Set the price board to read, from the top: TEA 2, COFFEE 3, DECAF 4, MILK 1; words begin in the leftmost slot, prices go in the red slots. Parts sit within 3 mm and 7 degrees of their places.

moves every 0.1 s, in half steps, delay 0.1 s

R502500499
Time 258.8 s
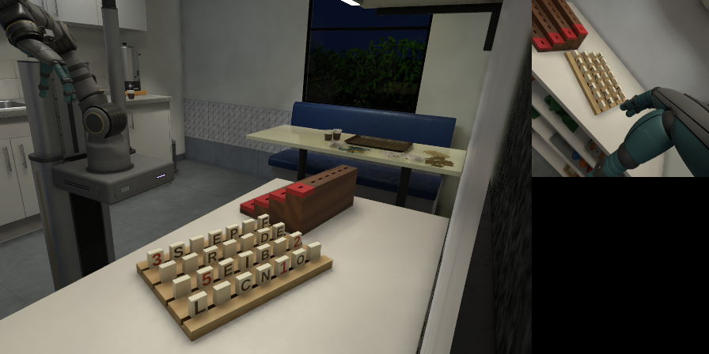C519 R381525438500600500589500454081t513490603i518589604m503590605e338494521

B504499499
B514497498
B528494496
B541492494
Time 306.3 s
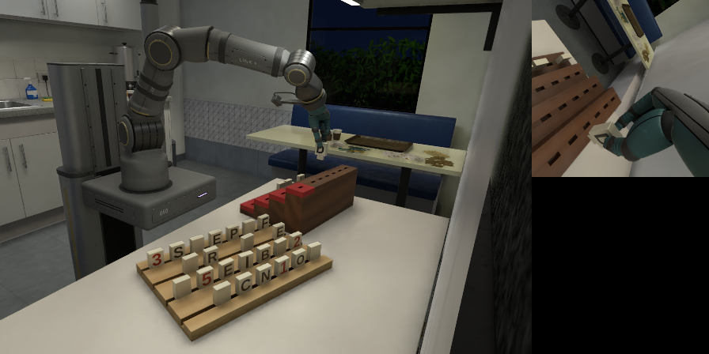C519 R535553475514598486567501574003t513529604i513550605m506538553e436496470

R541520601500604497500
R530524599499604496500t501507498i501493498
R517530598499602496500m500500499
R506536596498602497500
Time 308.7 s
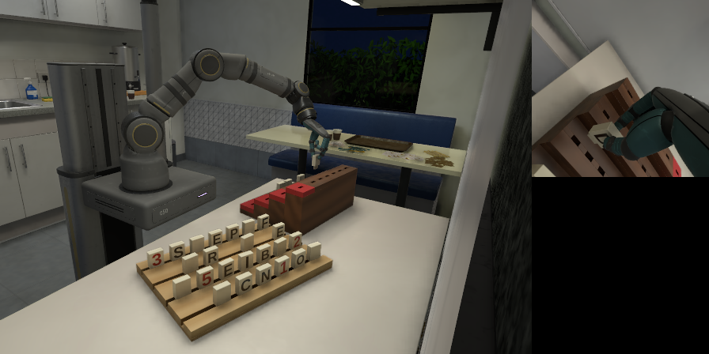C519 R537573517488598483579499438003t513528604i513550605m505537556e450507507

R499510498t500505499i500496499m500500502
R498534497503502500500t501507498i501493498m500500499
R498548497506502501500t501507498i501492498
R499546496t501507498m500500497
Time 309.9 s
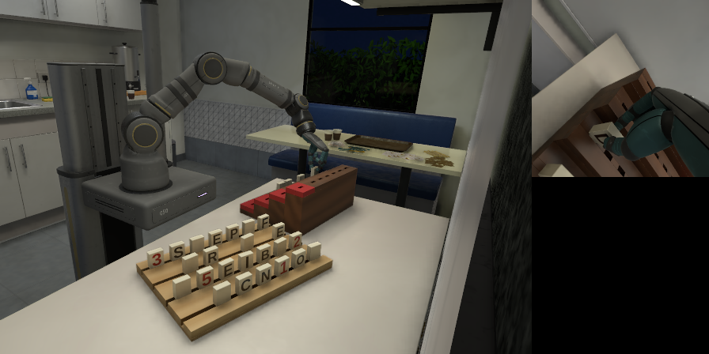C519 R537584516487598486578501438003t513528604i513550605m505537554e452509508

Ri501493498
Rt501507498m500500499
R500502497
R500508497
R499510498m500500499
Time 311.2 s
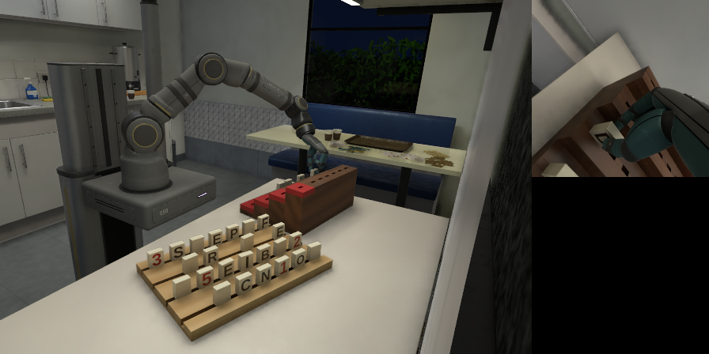C519 R536586517487598486578501438007t513526604i513553605m505537554e453510508

Rt500498500i500502500m500499504
Rt500498500m500500504
Rm500500504
R499488498i499501500m500501503
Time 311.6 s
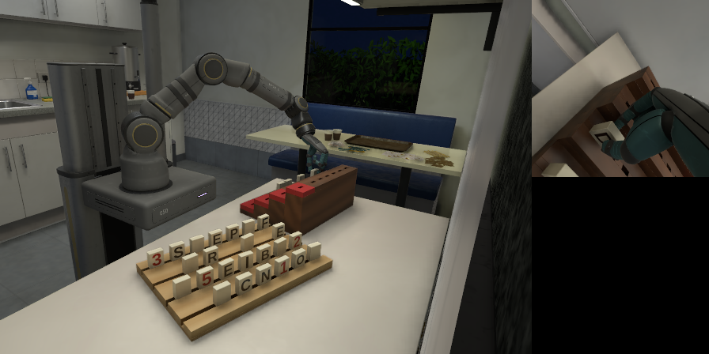C519 R536586517487598486578501438010t513524604i513555605m506537558e453510508

R499468498m500500502
R498448490m500500502
R495436472504502502500m500500502
R489436442508504504500
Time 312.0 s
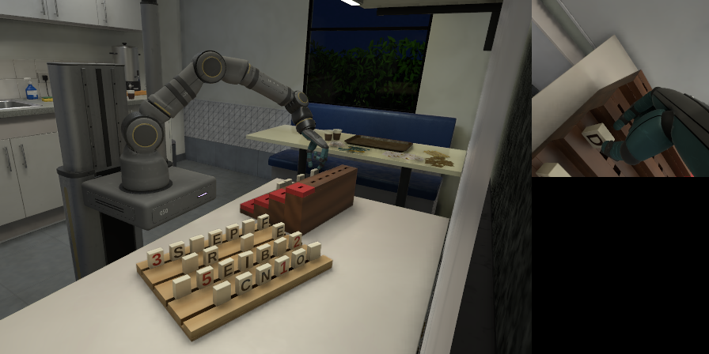C519 R536579515487598486578501438011t513523604i512556605m506537560e451507507

R481440411512506506500
R470448384516508509500m500500501
R461456364519508509500
R451468354520508508500
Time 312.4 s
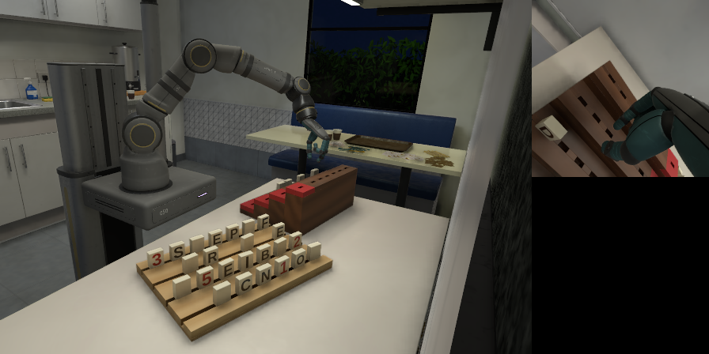C519 R532570499483598495575510435011t513523604i512556605m506537561e445499497

R445476348521508505500
R439486350519508506500
R433492352518508505500
R428500355516506501500
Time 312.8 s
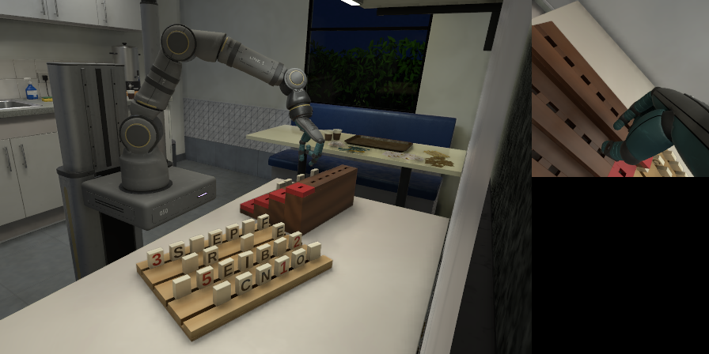C519 R522567474480598507572520434011t513523604i512556605m506537562e435493487

R423504359514506500500
R418510362512506496500
R415516364509506496500
R410524365507506493500
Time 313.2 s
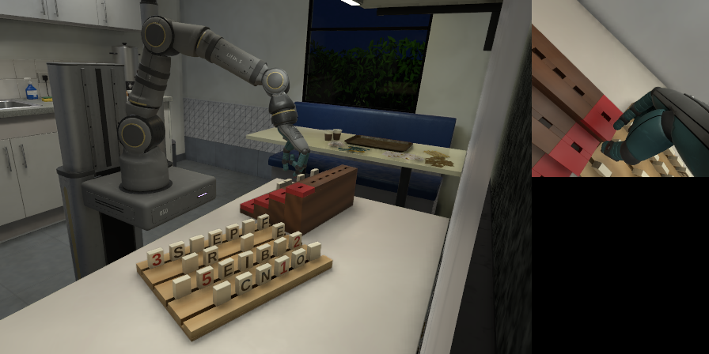C519 R509568451482597516570524433011t513523604i512556605m506537562e426490482

R405530368506506491500
R402536371504506488500
R400540375500508486500
R397544377499508484500
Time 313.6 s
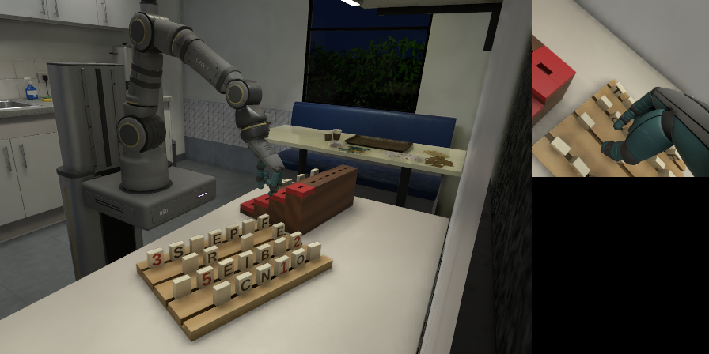C519 R493574429489598519569521431011t513523604i512556605m506537562e421489479

R393546382496508481500
R390548384493508480500
R390548392490508478500
R397546401491508480500
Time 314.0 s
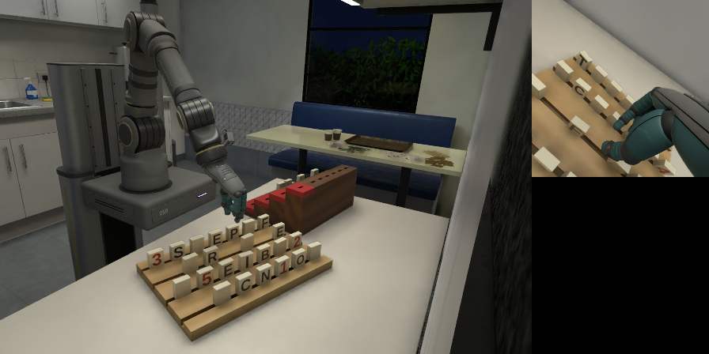C519 R475582410501599517567512427011t513523604i512556605m506537562e419490474

R409542419491508480500
R430536439491506484500
R451528458492504489500
R472518473495502493500
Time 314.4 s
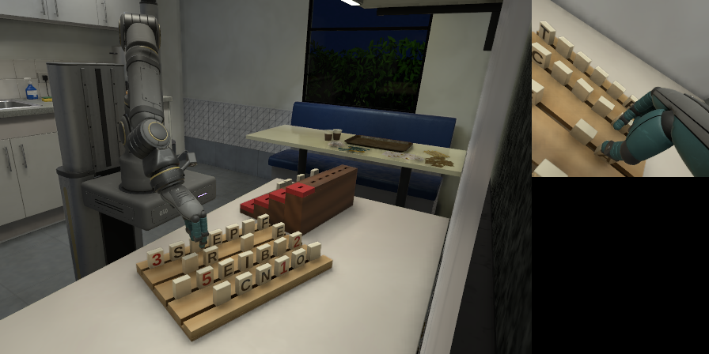C519 R462589398512599512565501424011t513523604i512556605m506537562e419491466

R486510488
hold
hold
hold
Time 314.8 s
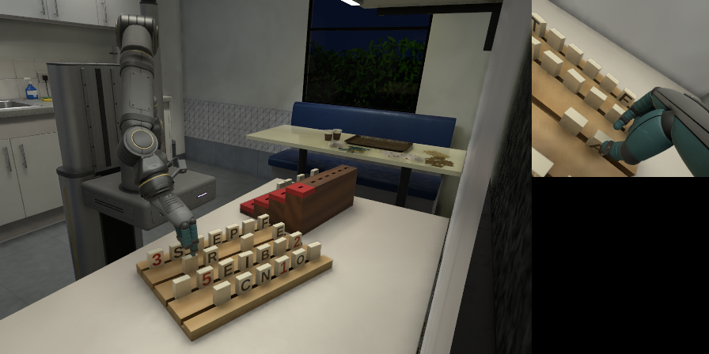C519 R460590396513598511565500424011t513523604i512556605m506537562e418492465

hold
hold
R503500500
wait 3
R500514500500496500500
R500528500500494500500
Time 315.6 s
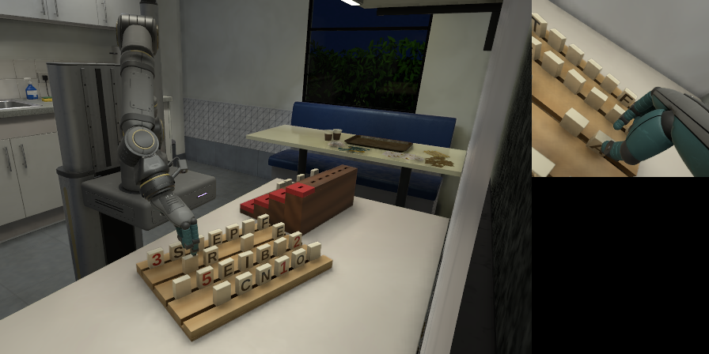C519 R460590396513598511565500424011t513523604i512556605m506537562e419492465

R500536500500494500500
R500530500500496500500t500503500i500496500
R500518500t500505500i501494500
R500508500
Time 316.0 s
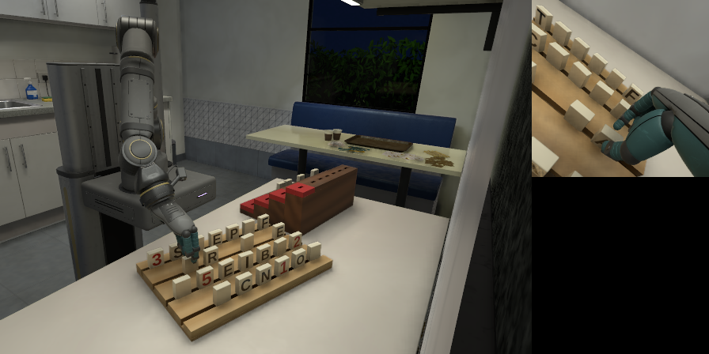C519 R460595397513598512567500426009t513524604i513554606m506537562e420493461

Rt500502499i500497499
Rt501506498i501493498m500499499
Rt501508498i501492497m500500497
hold
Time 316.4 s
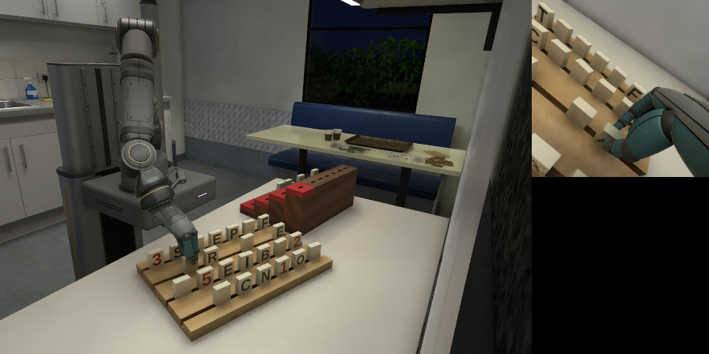C519 R460596397513598512567500426003t513528604i513550605m506537561e420494461

R502494499m500500497
R502488499m500500497
R502474499
R500462500m500500497
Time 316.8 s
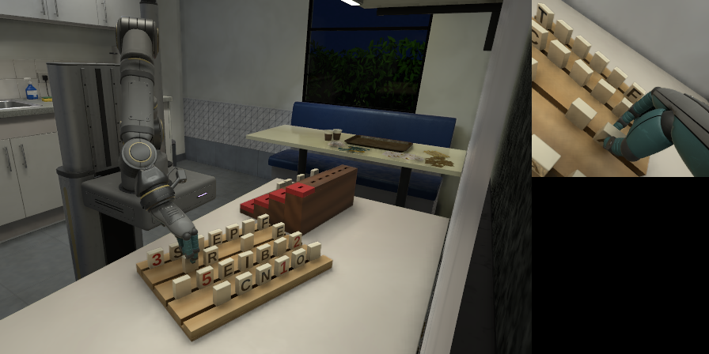C519 R460595397513598512567500426003t513528604i513549605m506537557e420493462

R500444500
R502432503
R512428511502498503500m500500498
R527430528506498505500
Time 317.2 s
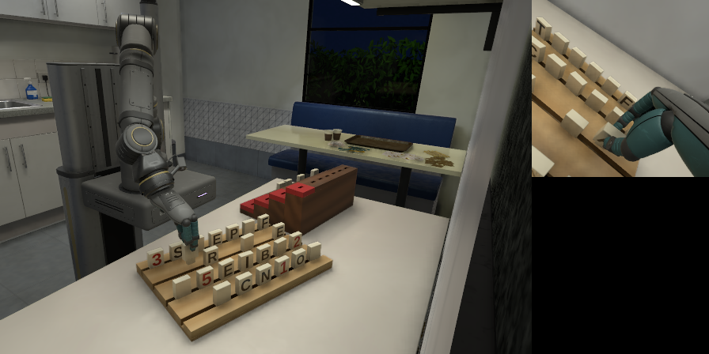C519 R460585397513598511567500426003t513528604i513549605m506537555e417490468

R547440550511496509500
R565446572512494511500t500507498m500501498
R581456595515492514500
R590462611516492516500
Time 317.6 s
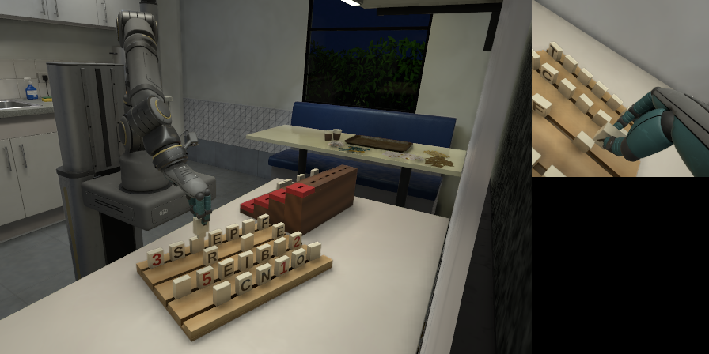C519 R468575406508598517569507428003t513528604i513549605m506538553e414488476

R591470619516492516500
R590474622514494512500
R588478626511494509500
R585480628509494506500
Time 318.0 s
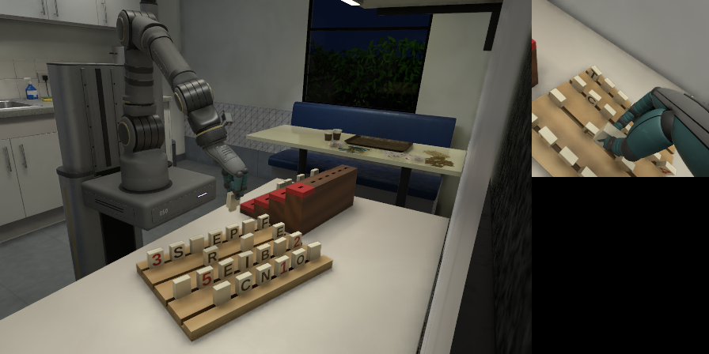C519 R483570426498597525571519433003t512528604i513549605m506538552e413488481

R582484631
R580486632503496500500
R578490633499498498500
R577492634497498495500
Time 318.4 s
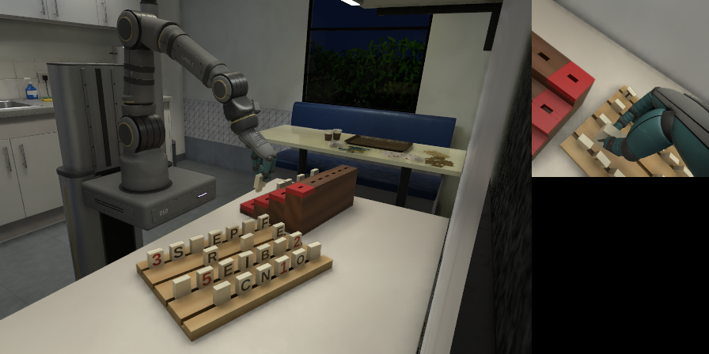C519 R497567449495596528573522435003t512528604i513549605m506538552e414488484

R574496636493498490500
R569498637490498485500
R563502639487498482500
R557506634486500480500
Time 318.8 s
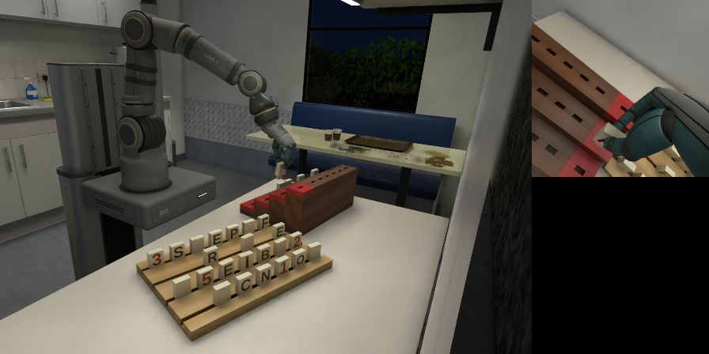C519 R510567472500597522575515435003t512528604i513549605m506538552e416488485

R547512619487500482500
R536518597489502484500
R524528569491502487500
R517534545
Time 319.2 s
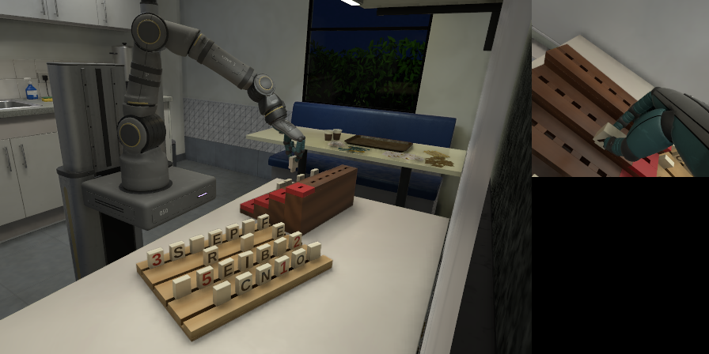C519 R517569491509599514576502435003t512528604i513549605m506538552e423489486

R509528523497500495500
hold
hold
hold
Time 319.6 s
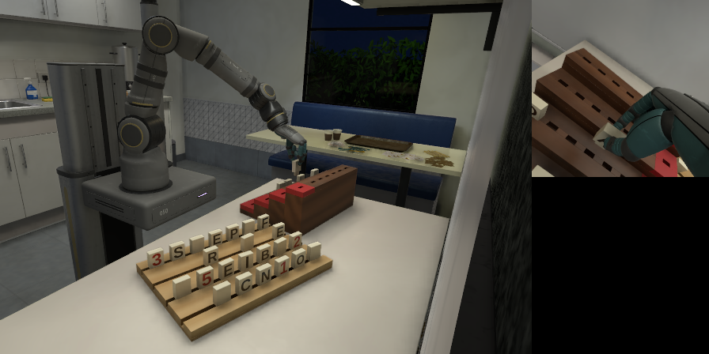C519 R519573496512599512576499435003t512528604i513549605m506538552e426490486

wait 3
R499498496
hold
hold
R499500496
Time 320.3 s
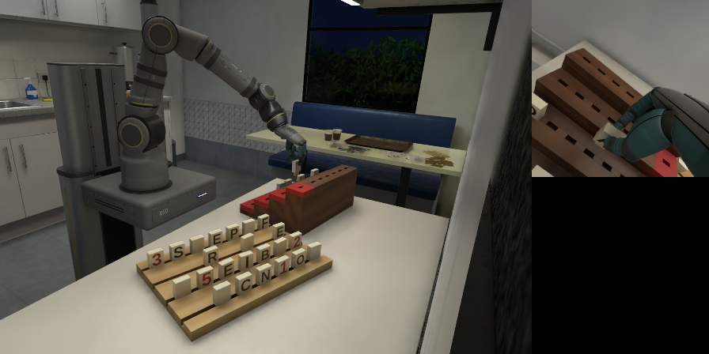C519 R519573495512598512576499434003t512528604i513549605m506538552e425490486

hold
hold
R500524497505500504500
R500544497507500507500
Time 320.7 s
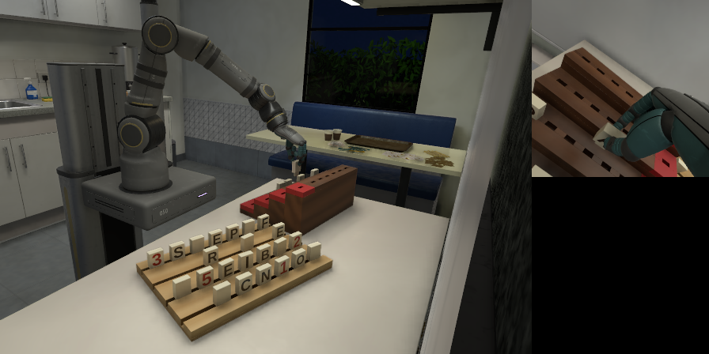C519 R519574495512598513576499434003t512528604i513549605m506538552e426490486

R500552497509500509500
R500540497
R500524497
R499514498
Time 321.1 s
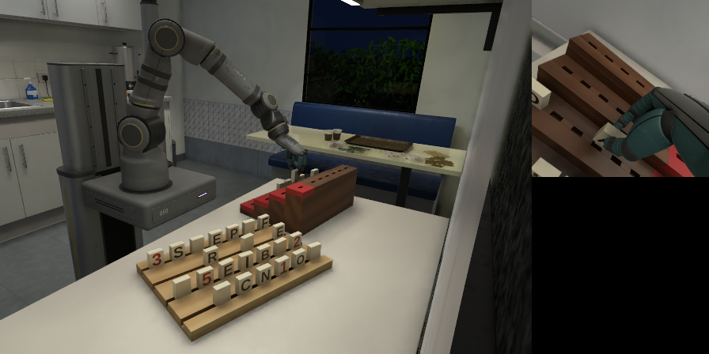C519 R519582495508598516575504435003t512528604i513549605m506538552e430491485

R500508497
R499508498
R500510497
R499510498
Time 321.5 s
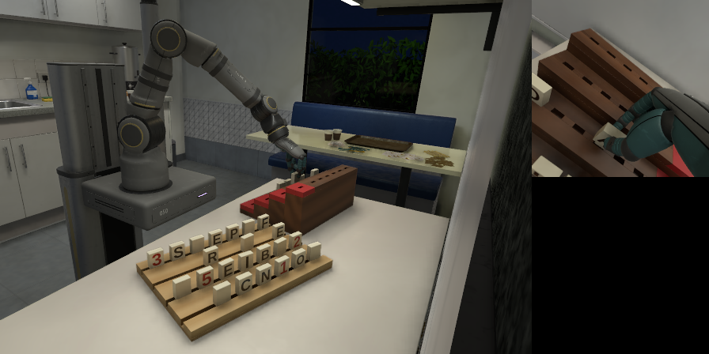C519 R519583495508598516575504435003t512528604i513549605m506538552e431492485

Rt502507498i501494499
hold
hold
hold
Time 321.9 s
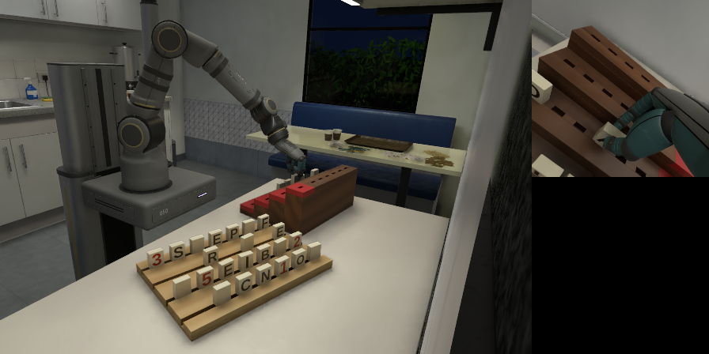C519 R519584495508598516575504435003t513528604i513550606m506538552e432492485

Ri501495498m500500501
Rt500505499i500496499m500499502
R500500500t500504499i500497499m500499503
Ri500496499
Rt500503499m500500502
Rt500502499i500497499m500500502
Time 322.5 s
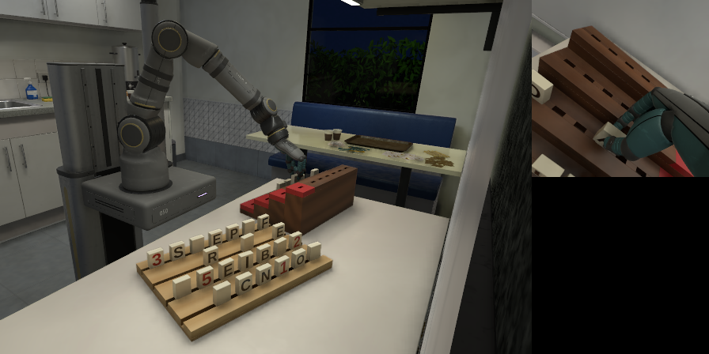C519 R519584495508598516575504435003t513529604i513550606m506537555e432492485

Rm499500502
Rm499500502
Rt501505499i501495499
R499502498t500508498i501492498m500500499
R499508498m500500498
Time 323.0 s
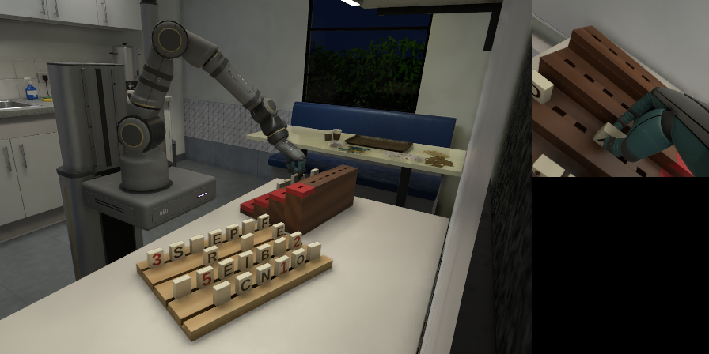C519 R519584495508598516575504435003t513528604i513550606m505537557e432492485

R500510500
R500508500t501505499i501494498m500500498
Rt500503499i500497499m500500499
Rt500501500i500499500m500500501
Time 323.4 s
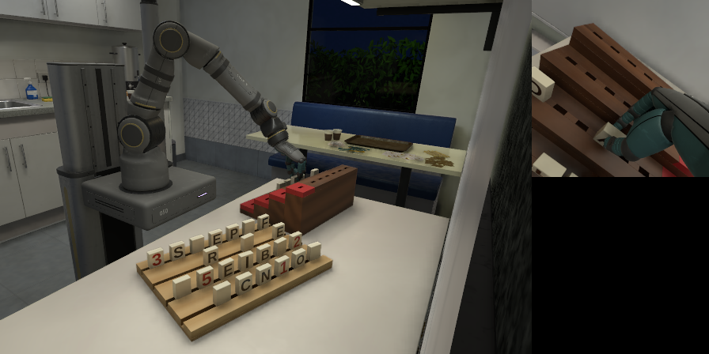C519 R519586496508598516575504435003t513528604i513550606m505537555e433492485

R499500498t500499500i500501500
Rt500498500i500502500
R499500498t500498500i500502500
Rt500497500i499503500
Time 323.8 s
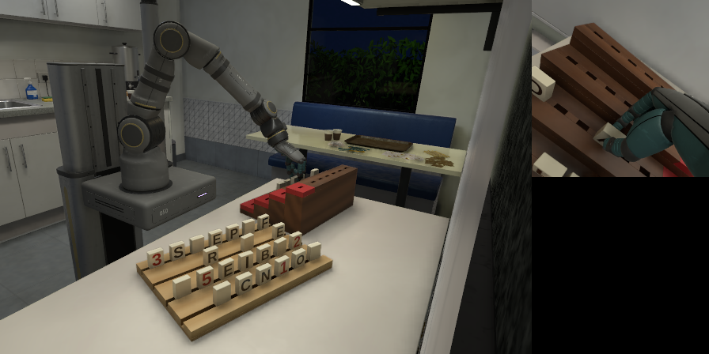C519 R519586496508598516575504435005t512526604i513551606m505537556e433492485

Ri499504500
Rt500499500
Rt500499500m500500502
Ri500501500m500499504
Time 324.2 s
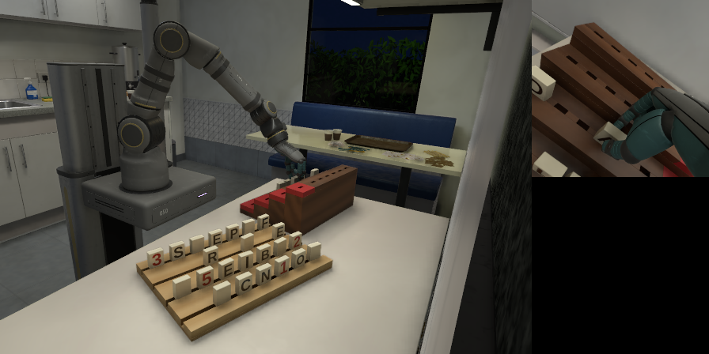C519 R519586496508598516575504435009t512524604i512555606m505537556e433492485

hold
Rm500499503
R499488498m500500502
R499466498
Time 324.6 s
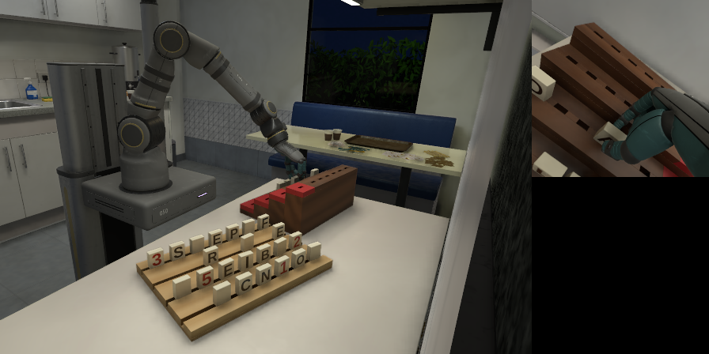C519 R519586496508598516575504435009t512524604i513556606m505536560e433492485

R500446490498500501500t500499500m500501501
R502436474497502502500m500501501
R502438447492504506500
R500442420487504509500m500500501
